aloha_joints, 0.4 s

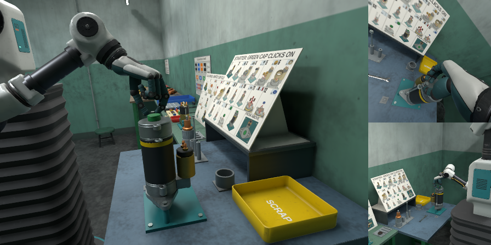R joints 12 37 115 24 -84 24, 484 -395 254, 8 -4 -100, 98 -19 8, 16, tips 15 31 124, 24 63 125, 6 62 125, -10 40 66, -22 40 58. Torso joints 446. Base. Camera 460 -960 361, 17 95 -25, 98 -20 -7
[0.203, 0.648, 2.015, 0.411, -1.466, 0.414, 0.17, 0.015, 0.031, 0.124, 0.024, 0.063, 0.125, 0.006, 0.062, 0.125, -0.010, 0.040, 0.066, -0.022, 0.040, 0.058, 0.446, 0.000, 0.000, 0.000]

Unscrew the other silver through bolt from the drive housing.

[0.393, 0.248, 1.833, -0.337, -1.759, 0.832, 0.17, 0.015, 0.031, 0.124, 0.024, 0.063, 0.126, 0.006, 0.062, 0.125, -0.010, 0.040, 0.066, -0.022, 0.039, 0.059, 0.446, 0.000, 0.000, 0.000]
